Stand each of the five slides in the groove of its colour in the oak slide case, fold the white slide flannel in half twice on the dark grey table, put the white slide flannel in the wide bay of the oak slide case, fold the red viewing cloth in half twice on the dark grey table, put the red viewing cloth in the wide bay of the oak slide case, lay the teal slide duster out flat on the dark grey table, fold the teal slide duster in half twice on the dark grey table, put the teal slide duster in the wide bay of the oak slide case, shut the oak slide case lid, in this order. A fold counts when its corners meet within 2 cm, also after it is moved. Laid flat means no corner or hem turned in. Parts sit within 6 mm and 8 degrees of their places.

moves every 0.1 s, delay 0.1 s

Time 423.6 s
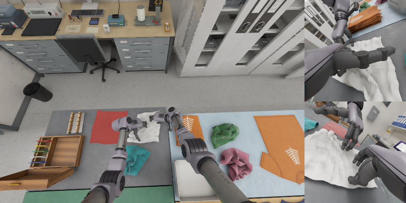C565 R503739314473596500409474533043t515518624i523576625m505576625r489540566l473538560e544638256 L473733298505599491410500457074t608486578i526398625m505396625r490469573l473462559e456650224

R501502495 B502500500
R501502492 B504500500
R502502490 B507500500
R502502487 B510500501
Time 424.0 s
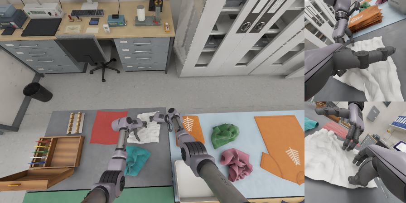C565 R507738314473596501409474534043t514518624i523576625m505576625r489540566l473538560e547640253 L477733299505599491410500457074t608486578i526398625m505396625r490469573l473462559e458650225

R502502485t501496501 B512501501
R502502483 B513501501
R502502482 B514501501
R502502482t501496500 B515500501
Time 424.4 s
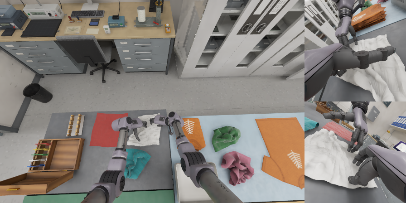C566 R505739307473596500409474532043t515518625i523576625m505576625r489540566l473538560e545646242 L474734297505599491410500456074t608486578i526398625m505396625r490469573l473462559e458651222

R502502483 B514500500
R502502484 B513501500
R501502486 B510501501
R500502489 B508500501
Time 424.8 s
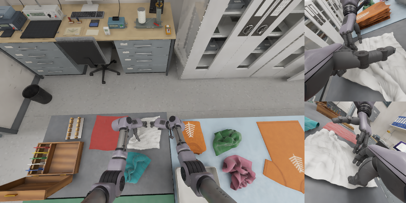C566 R507738300473596501409474533043t515517624i523576625m505576625r489540566l473538560e545649232 L475733298505599491410500457074t608486578i526398625m505396625r490469573l473462559e457650222

R501502492500501500500t500497500 B506500500
R501502494t500498500
hold
hold
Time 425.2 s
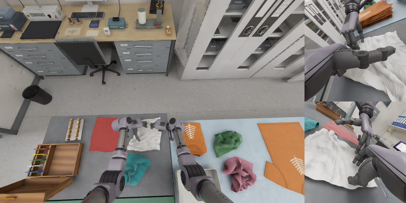C565 R507735299473596501409475534044t515516624i523576625m505576625r489540566l473538560e545646229 L475730298505599491410500457074t608486578i526398625m505396625r490469573l473462559e457647224

hold
Rt500498501
Rt500499501
hold
Rt500499500
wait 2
R500500500 L501507500
L502513500
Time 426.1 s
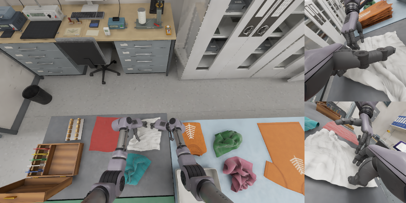C565 R507735299473596501409475534043t515517624i523576625m505576625r489540566l473538560e545646229 L475730298505599491410500457074t608486578i526398625m505396625r490469573l473462559e457647224

L501514499
L501512499
L500509499
L500506500
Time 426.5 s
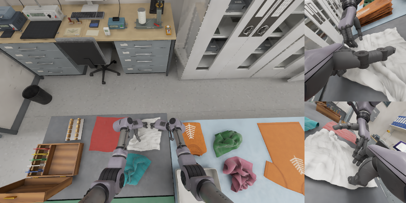C565 R507735299473596501409474534044t515517625i523576625m505576625r489540566l473538560e545646229 L476735298505599490410500457074t608486578i526398625m505396625r490469573l473462559e457646227

R501500499 L495503502
R503500500t500500499 L491501503
R504500500t500501500 L488501503
R504500500 L489500503
